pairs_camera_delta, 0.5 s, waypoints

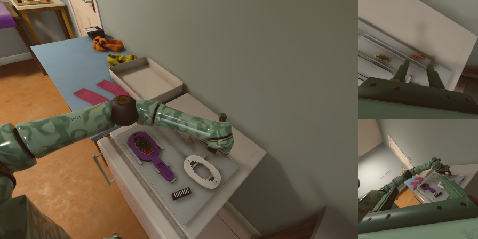R 121 253 164, -26 -70 67, 86 16 49, 110. L 148 109 678, 14 31 94, 85 44 -28, 46. Camera 613, 10 -67 -74

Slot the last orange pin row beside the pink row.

R: position x=+0 y=+0 z=+0 | L: position x=+5 y=+0 z=+31 rotation rx=+0.4 ry=-0.4 rz=-1.5
